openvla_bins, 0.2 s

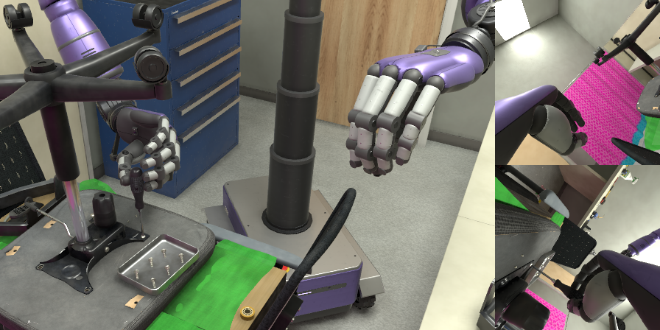R -259 34 1289, -12 55 -83, 99 8 -9, 26, tips 26 56 217, 37 108 219, 7 109 219, -22 104 212, -48 108 191. L 212 -11 926, -37 93 6, 72 25 65, 16, tips 26 -61 217, 37 -103 219, 7 -103 219, -22 -104 213, -49 -108 191. Camera 1605, 2 -86 -52

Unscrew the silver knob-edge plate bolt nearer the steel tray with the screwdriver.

128 128 128 128 128 128 17 129 128 128 128 128 128 128 128 128 128 128 128 128 128 128 128 128 128 128 128 128 24 128 128 128 128 128 128 128 128 128 128 128 128 128 128 128
